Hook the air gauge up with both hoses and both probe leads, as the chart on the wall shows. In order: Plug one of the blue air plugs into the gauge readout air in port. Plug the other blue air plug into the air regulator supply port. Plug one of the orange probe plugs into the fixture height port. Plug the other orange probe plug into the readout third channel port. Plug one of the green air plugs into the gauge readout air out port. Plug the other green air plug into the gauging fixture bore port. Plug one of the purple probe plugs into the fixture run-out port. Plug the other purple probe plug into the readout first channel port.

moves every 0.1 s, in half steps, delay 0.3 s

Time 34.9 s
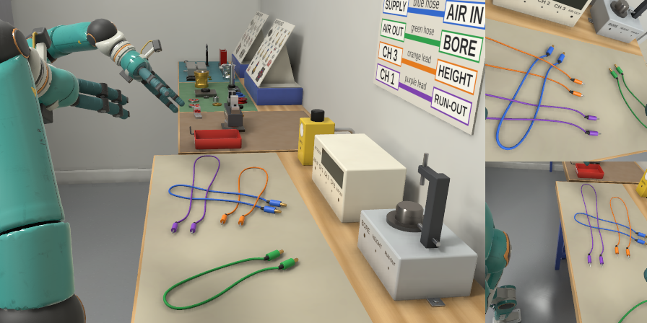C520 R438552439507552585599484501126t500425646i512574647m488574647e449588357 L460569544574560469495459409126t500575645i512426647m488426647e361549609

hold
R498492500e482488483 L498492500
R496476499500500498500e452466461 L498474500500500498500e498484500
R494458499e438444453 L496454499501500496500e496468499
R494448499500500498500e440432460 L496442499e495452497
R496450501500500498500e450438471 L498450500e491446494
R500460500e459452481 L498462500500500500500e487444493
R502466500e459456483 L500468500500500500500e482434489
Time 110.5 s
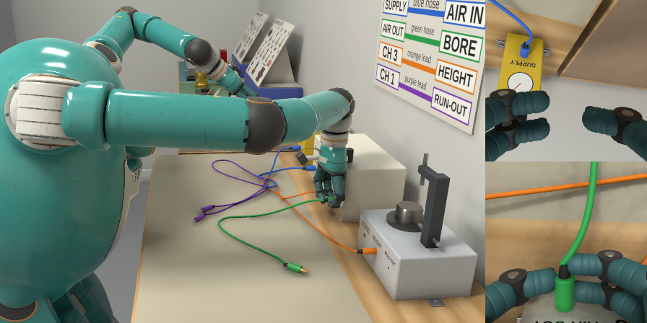C520 R553622509500600500479500598007t500486629i512508630m488511630e508558449 L512587609566567533460495591023t500520629i512480631m488481630e416533637

R494470497500500498500t500493500i500510500m500508500
R487454494504504491500t500497501m500504501
R482444487509508481500i500501500m500501500e502466431
R480448476518510471500
R477460467521510461500m500499500
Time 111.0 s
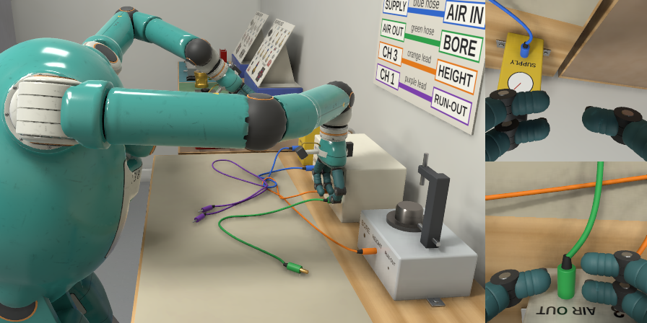C520 R552619509501600500478500598022t500480629i512519630m488519630e508557448 L512587609566567533460495591023t500520629i512480631m488481630e416533637

R474470463524512456500
R473478460527512454500
R474484455527514454500
R472490450526514456500
R470492442525518462500
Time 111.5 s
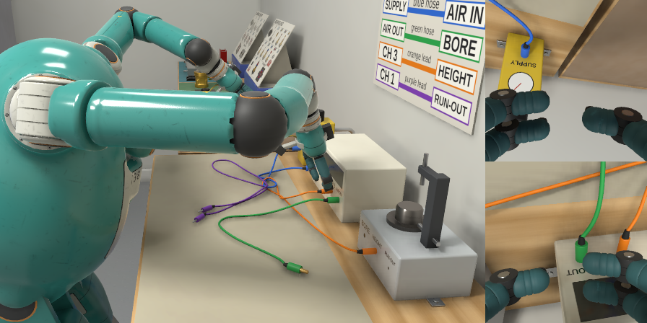C520 R547606501537591517487487598024t500479630i512520630m488520630e507550422 L512587609567567533460496591023t500520629i512480631m488481630e416533637

R468492431522522469500
R467494425517524487500
R466498421509526508500
R473500428499526528500
R481502440494522544500
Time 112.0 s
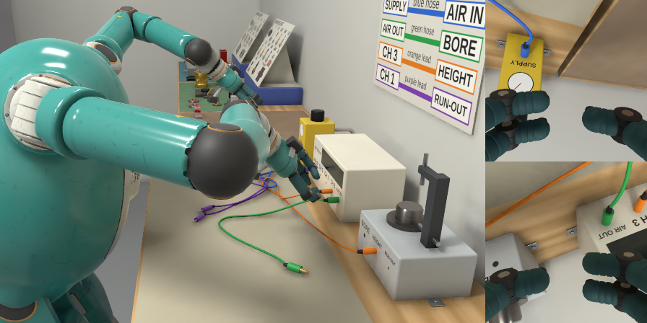C520 R540602485569567526496468595024t500479630i512520630m488519630e496556397 L512587609567567533460496591023t500520629i512480631m488481630e416533637

R485502450491518551500
R486504455490514555500
R488508455492514555500
R488514455492514555500e505486507
R487526459493512552500e508496510
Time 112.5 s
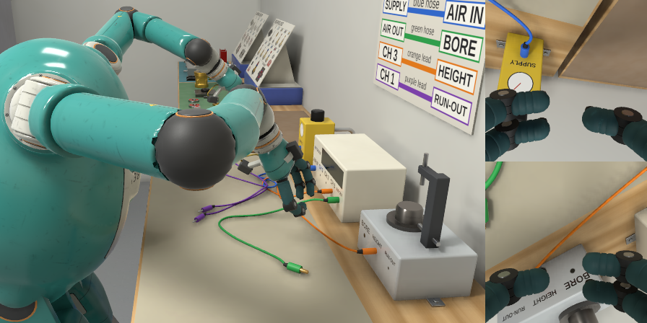C520 R533603467547588510526475593024t500479630i512520630m488519630e488549388 L512587609566567533460495591023t500520629i512480631m488481630e416533637

R486540463494512546500
R491548474495510530500
R498546487498506512500
R499530496
hold
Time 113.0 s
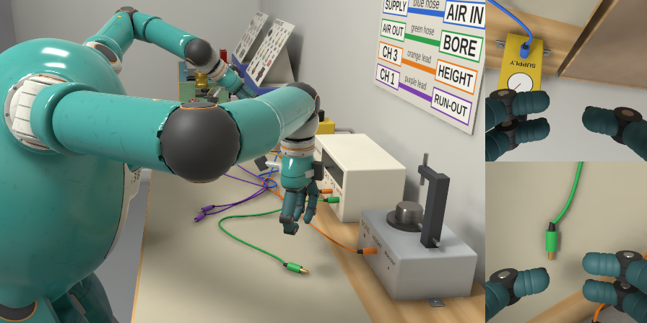C520 R529611455503600501544498590024t500479630i512520630m488519630e490547389 L512587609566567533460495591023t500520629i512480631m488481630e416533637

R500502500
hold
R500502500
R494522497500502500500
R489550494
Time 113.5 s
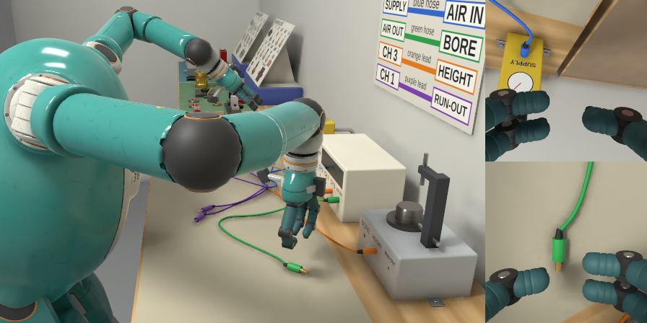C520 R528616454500600500546500589024t500479630i512520630m488519630e490550390 L512587609566567533460495591023t500520629i512480631m488481630e416533637

R489560494
R495554495500502500500
R498542498
R500528500
R500514500
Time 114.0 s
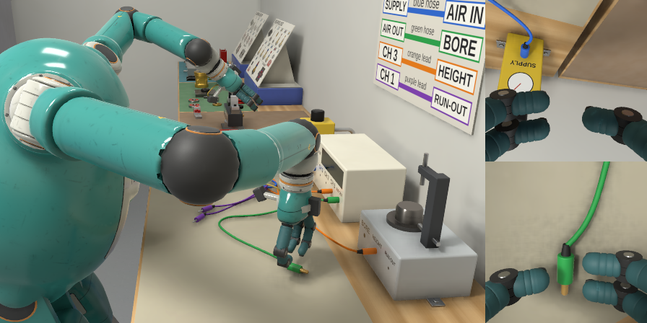C520 R526626453500600500546500589024t500479630i512520630m488519630e490554389 L512587609566567533460495591023t500520629i512480631m488481630e416533637

hold
hold
R497500504t500502500i500498500m500498500
R497500506t500504500i500495500m500495500
hold
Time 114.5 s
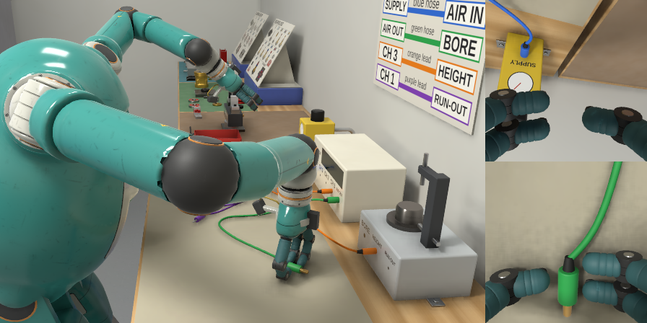C520 R526631453500600500547500588023t500479629i512520630m488519630e490557389 L512587609566567533460495591023t500520629i512480631m488481630e416533637

R500502502t500504500i500495500m500495500
Rt500503500i500495500m500495500
Rt500503500i500495500m500495500
Rt500498500i500495500m500498500
Ri500495500m500501500
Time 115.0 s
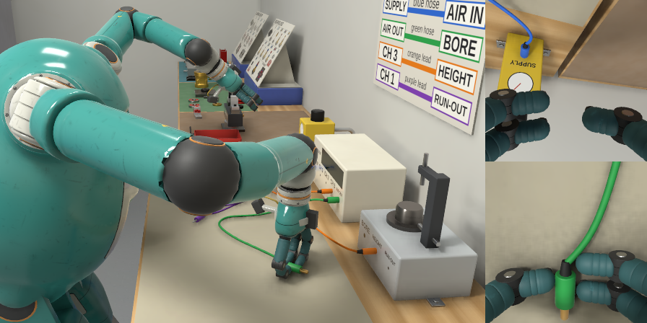C520 R526631453500600500547500588014t500484629i512515630m488514630e490558390 L512587609566567533460495591023t500520629i512480631m488481630e416533637

Ri500495500
R500500498i500495500
R500486498i500495500
R500470498500498500500i500494500
R507452505500488500500i500494499
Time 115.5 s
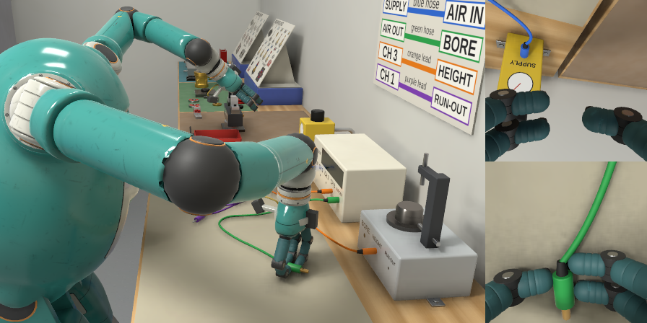C520 R526631454500600500547500588012t500482629i512510631m488513631e490558390 L512587610566567533460495591023t500520629i512480631m488481630e416533637

R516442511500478498500i500494499
R527454517499464496500t500506498i500497498m500496498e513476517
R537474521499452494500t500505500i500498500m500496500
R542490526499446496500t500506500i500503500m500495500
R544502526498446498500t500505501m500496501
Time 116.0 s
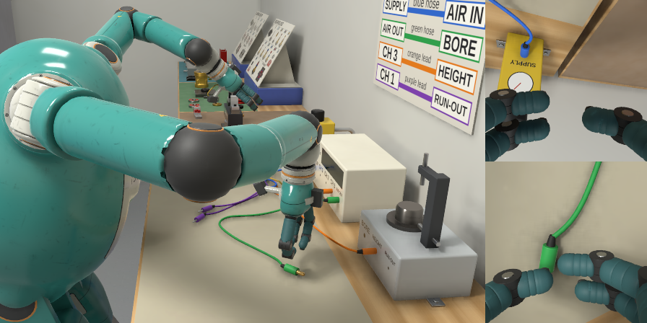C520 R528620455501600500536499593009t500482629i512502631m488514631e490553390 L512587609566567533460495591023t500520629i512480631m488481630e416533637

R550508529500448502500t500505500m500495500
R553512530499454504500t500505500m500495500
R553516524497472504500t500505500
R548518517498490500500t500501499i500499499m500499499
R537514509500498498500t500505497i500495497m500495497
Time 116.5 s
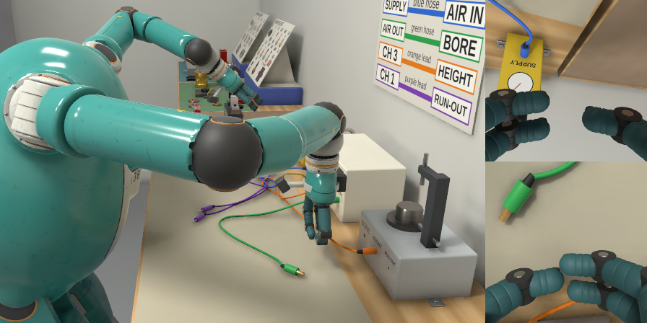C520 R541619462501600501487499599000t500490629i512504630m488507631e497554399 L512587609566567533460495591023t500520629i512480631m488481630e416533637

R528506505t500509494i500491495m500492495 L500500500
Rt500511493i500489494m500491494
R504500501t500509494m500492495
Rm500493496
Rt500508495
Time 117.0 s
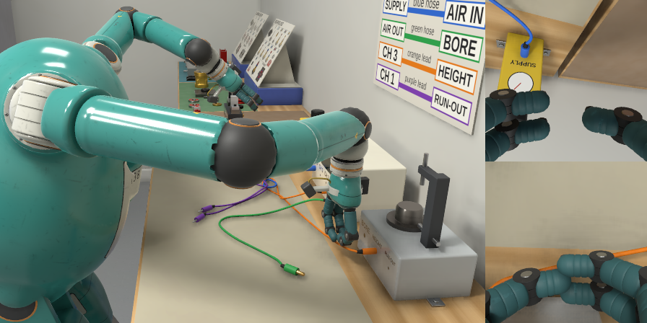C520 R551623466500600500479500598000t500495627i512502629m488502629e502557410 L512587609566567533460495591023t500520629i512480631m488481630e416533637

hold
Rt500503499i500498499m500497499
Rt500499500i500501500m500500501
Rt500497501i500503501m500502501
hold
Rt500499500i500498500
R500484500t500498500i500500501m500502500
R498462500t500492501i500508501m500509501
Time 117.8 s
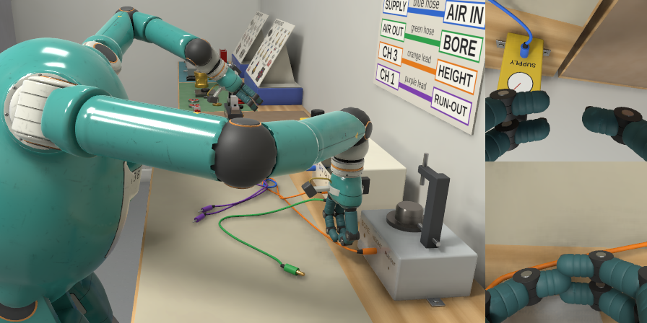C520 R551623466500600500479500598000t500494628i512502630m488502630e502557410 L512587610566567533460495591023t500520629i512480631m488481630e416533637

R490438498t500488502i500516501m500514501e498462491
R480422496t500488502i500516500m500514501
R474422497t500492501
R472436497t500496500
R478454496
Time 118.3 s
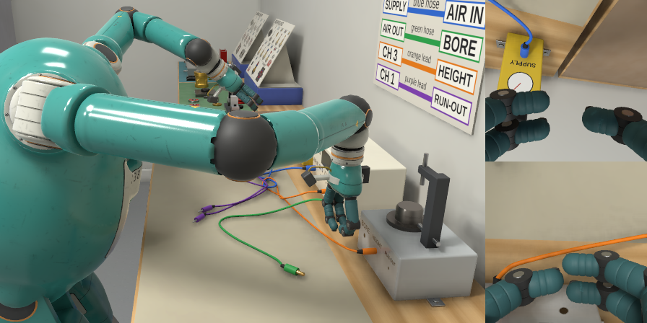C520 R550615466500600500479500598005t500487629i512508631m488510630e502553409 L512587610566567533460495591023t500520629i512480631m488481630e416533637

R484468497
R490482500
hold
R500498500
hold
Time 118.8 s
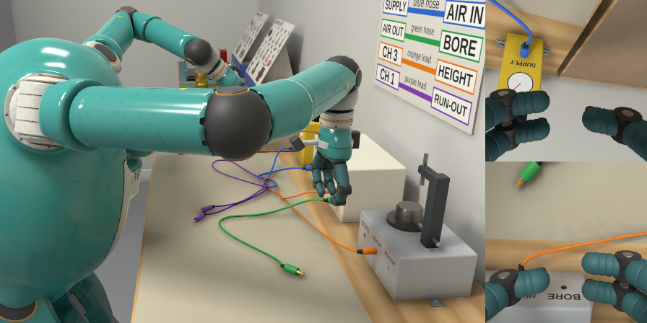C520 R544599465501600500479500598023t500479630i512519630m488519631e500545405 L512587610566567533460495591023t500520629i512480631m488481630e416533637

R500500500
R484508489500502500500
R462516473500508500500
R454520463500526502500
R455522465500546502500
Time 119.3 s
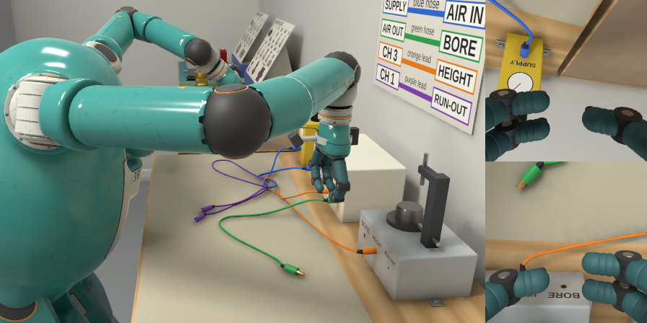C520 R543598465500600500479500598023t500479630i512519630m488519631e500545405 L512587610566567533460495591023t500520629i512480631m488481630e416533637

R461524470500556502500e473496460
R466526473502560500500e474496467
R469532478502560502500
R475538481500556502500
R482548487500544502500
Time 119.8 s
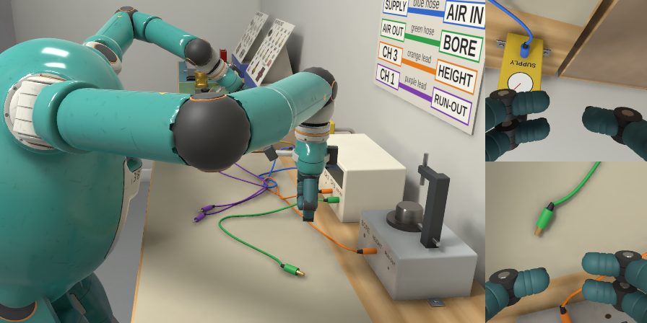C520 R532604456500600500515500599023t500479630i512519630m488519631e493545394 L512587610566567533460495591023t500520629i512480631m488481630e416533637

R493544495500528500500
R498532498500514500500
hold
hold
hold
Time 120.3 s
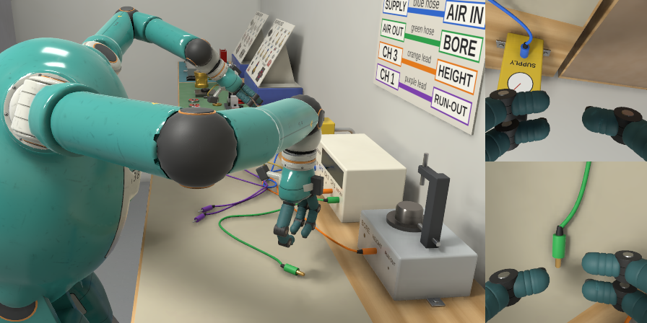C520 R527615452500600500553500585023t500479630i512519630m488519631e489548388 L512587610566567533460495591023t500520629i512480631m488481630e416533637

hold
R492528499
R486558499500502500500
R486562499
R494550499
R498538500
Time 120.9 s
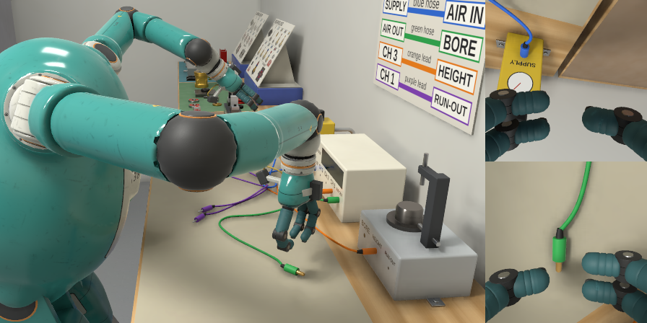C520 R526618452500600500554500584023t500479630i512519630m488519631e489550388 L512587610566567533460495591023t500520629i512480631m488481630e416533637

R500526500
R500512500
hold
hold
Rt500506500i500495500m500495500
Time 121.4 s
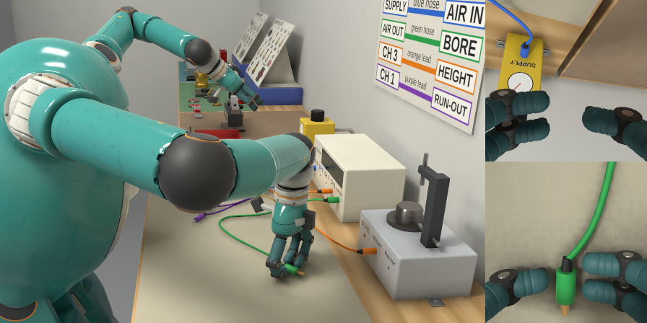C520 R525631452500600500554500584023t500479630i512519630m488519631e489556388 L512587610566567533460495591023t500520629i512480631m488481630e416533637

hold
R500502500i500495500m500495500
R500502500t500503500i500495500m500495500
Rt500502500i500495500m500495500
Rt500498500i500495500m500499500
Ri500495500
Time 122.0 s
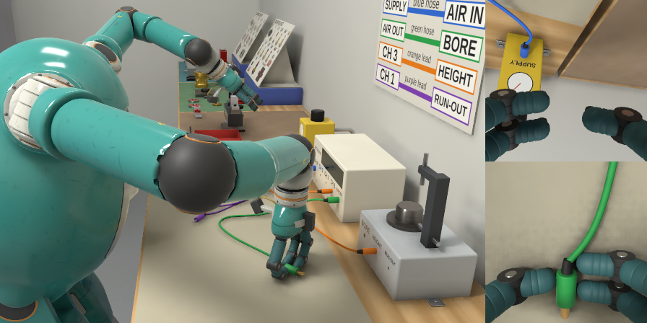C520 R524631452500600500554500584014t500484629i512515631m488515631e489557388 L512587610566567533460495591023t500520629i512480631m488481630e416533637

Ri500494500
Rt500499500i500494500m500501500
Ri500494500
Ri500494500
Rt500504499i500498499m500498499
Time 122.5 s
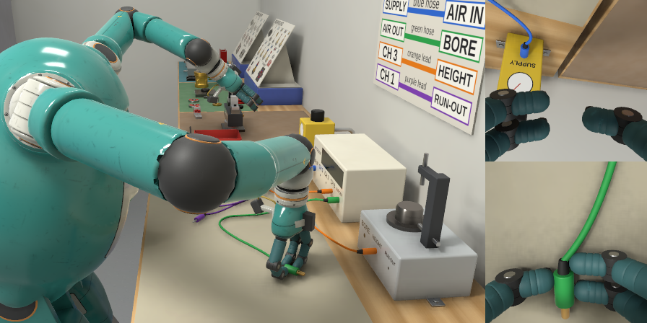C520 R525631452500600500554500584012t500483629i512510631m488513631e489557388 L512587610566567533460495591023t500520629i512480631m488481630e416533637

Rt500509496i500495496m500494497
Rt500514493i500491494m500490495
R500494500t500514492i500489493m500489494
R500478500t500513493e500482498
R502456500500496498500
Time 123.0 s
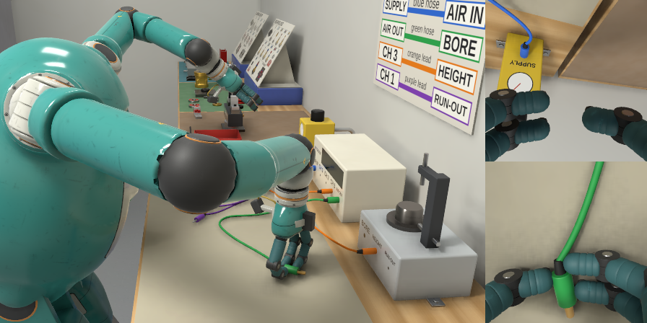C520 R525631452500600500554500584011t500482630i512506631m488513631e489557388 L512587610566567533460495591023t500520629i512480631m488481630e416533637

R502436502500488498500
R507428507499476492500
R514434513499462482500
R524454523500454480500
R535474531497452481500
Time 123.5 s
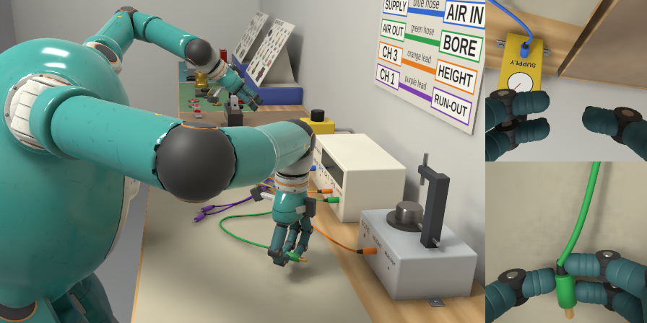C520 R525622452501600500551499586008t500485629i512507631m488512630e488552388 L512587609566567533460495591023t500520629i512480631m488481630e416533637

R543492534496452491500
R548504535495452507500
R553520532493454517500e544514561
R556534527494456519500e543518567
R553540520495468515500
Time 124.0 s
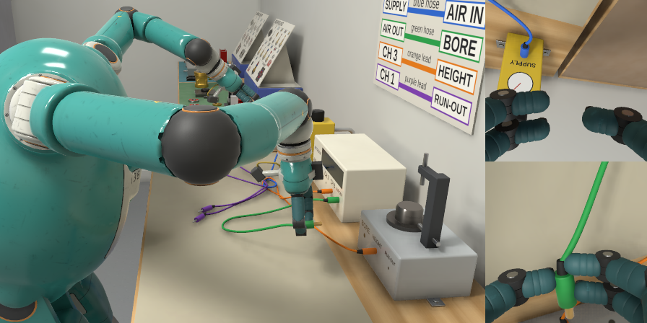C520 R533612459515599502511496599008t500485629i512507631m488512630e491548391 L512587610566567533460495591023t500520629i512480631m488481630e416533637

R547542511
R540530503500496500500
R530516501
R520506502
hold
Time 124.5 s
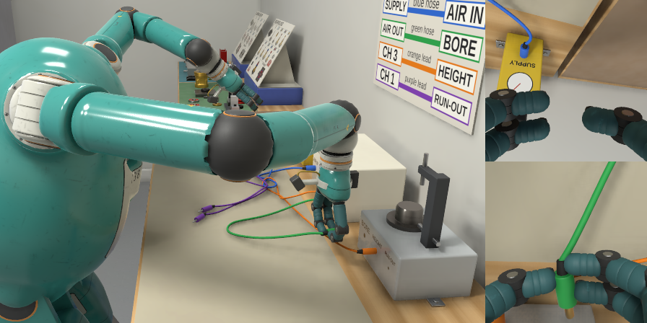C520 R547620465499600500479500598007t500485629i512507631m488512630e501554407 L512587610566567533460495591023t500520629i512480631m488481630e416533637

R502500500
hold
hold
R504498503500520498500t500517489i500486491m500486492
R507498505500536498500i500485491m500485492
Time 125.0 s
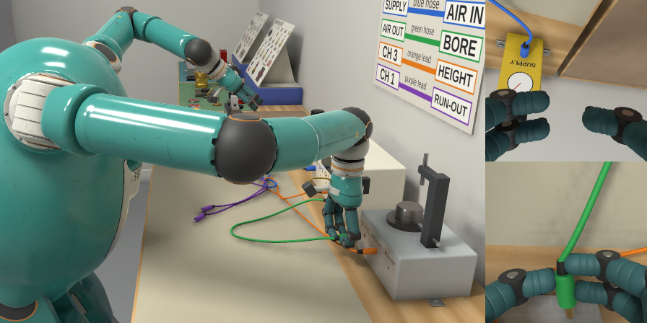C520 R551622466500600500479500598007t500485629i512507631m488512630e502556410 L512587610566567533460495591023t500520629i512480631m488481630e416533637

R509498506500524500500t500518489
R512500502500508500500
R512500502
R512500502
R512498500i500484489m500484491
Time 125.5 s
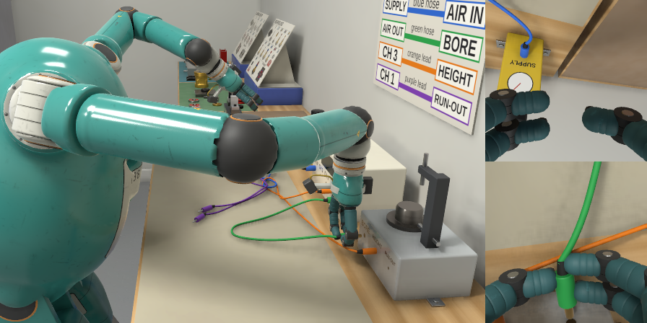C520 R552622466501600500495500600007t500485629i512506631m488512630e503556411 L512587610566567533460495591023t500520629i512480631m488481630e416533637

R510500500
R508500501
hold
hold
R510500500
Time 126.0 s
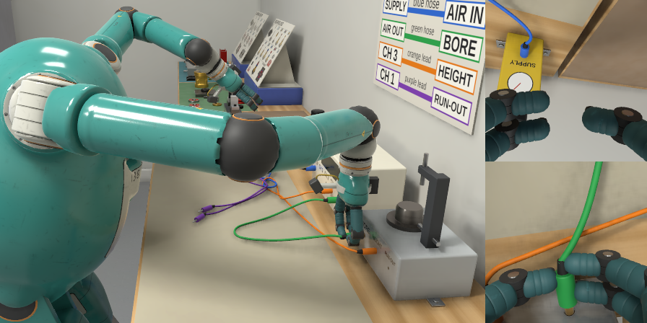C520 R555622467501600500496500600007t500486629i512507631m488512630e503556413 L511587610566567533460495591023t500520629i512480631m488481630e416533637

R514500501
R516500501
R518498501
R520498502
R522500502
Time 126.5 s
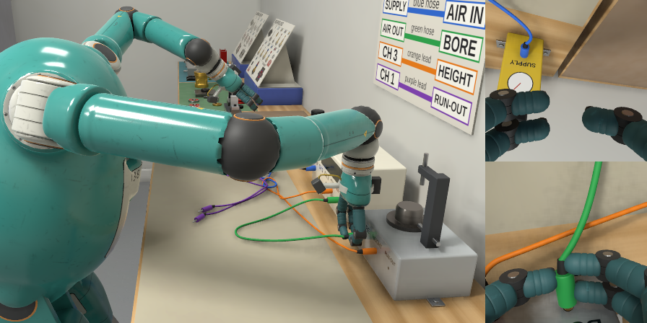C520 R557622467501600500496500600007t500486629i512507631m488512630e504556414 L511587609566567533460495591023t500520629i512480631m488481630e416533637

R518500501
hold
hold
hold
R512500500
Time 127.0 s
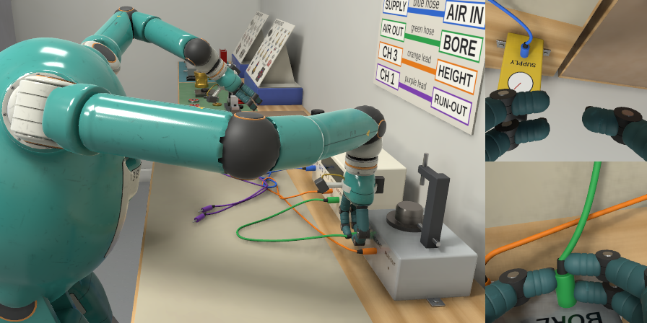C520 R558622467501600500495500600007t500486629i512507631m488512630e504557416 L511587609567567533460495591023t500520629i512480631m488481630e416533637

R506500499
R502500500
R498500500
R498500500
R498500500
R498500500500502502500
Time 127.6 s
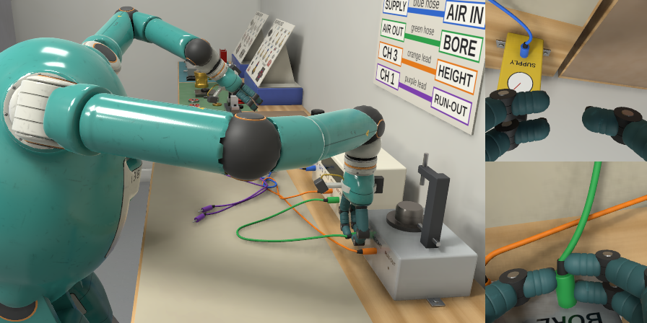C520 R558622467501600500495500600007t500486629i512507631m488512630e504557415 L512587610566567533460495591023t500520629i512480631m488481630e416533637

hold
Ri500484490m500485491
R500500500t500512492i500491493m500490494
R502500500t500502498i500503498m500500498
Rt500494501i500512500m500507500
R502498500t500493501i500513500m500507500
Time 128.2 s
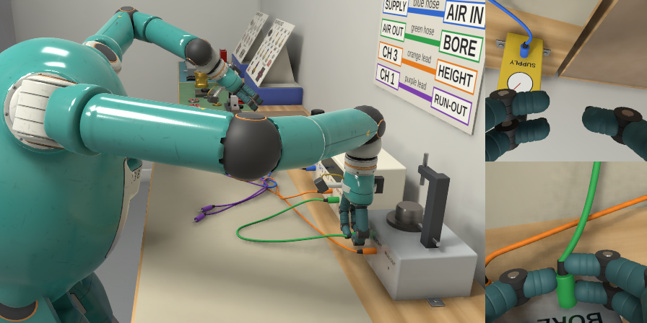C520 R558622467501600500496500600007t500486629i512507631m488512631e504557415 L512587610566567533460495591023t500520629i512480631m488481630e416533637

R500484500t500493501i500512500m500507500
R496468501500502498500t500497500i500506500m500506500
R485452503504510489500i500501500m500504500e489468470
R475444506506520479500t500501500m500501500
R468450508510526467500m500498500
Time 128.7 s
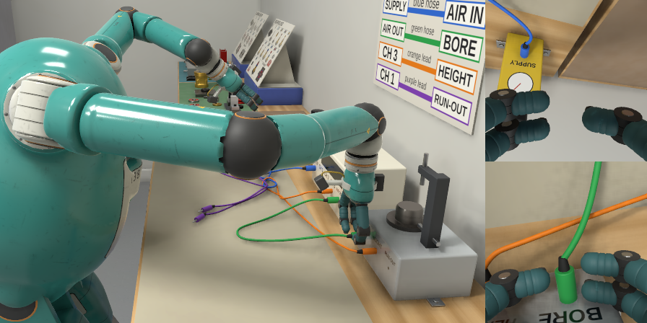C520 R558620467501600500496500600024t500479630i512520630m488519630e504556415 L512587610566567533460495591023t500520629i512480631m488481630e416533637

R463462514516530458500
R460472517522532455500
R460480521526532458500
R459486523532532461500
R457488525535532464500
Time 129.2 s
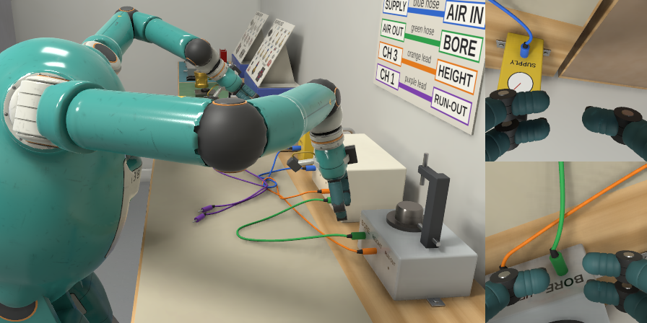C520 R551607470531595506516488598024t500479630i512520630m488520630e498549402 L512587609567567533460495591023t500520629i512480631m488481630e416533637

R457490527540532471500
R456490529546534480500
R456492529548536493500
R455492533548536505500
R455492533546536516500
